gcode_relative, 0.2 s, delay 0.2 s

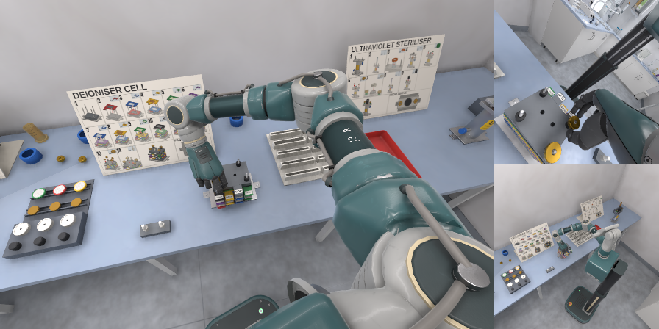R 467 -108 135, 1 0 -100, -100 -5 -1, 30, tips 15 24 125, 24 69 125, 6 69 126, -10 40 66, -22 39 59. Base. Head -27 55. Camera 119 -36 714, 51 -26 -82, -45 -89 0

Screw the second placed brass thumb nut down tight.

G91 G1 X0.7 Y0.4 Z0.5 A0.1 B0.1 C-0.4 S20.9
M100 (thumb) 0.1 5.5 0.0
M100 (index) -1.0 -3.0 1.0
M100 (middle) 0.0 -5.9 0.0
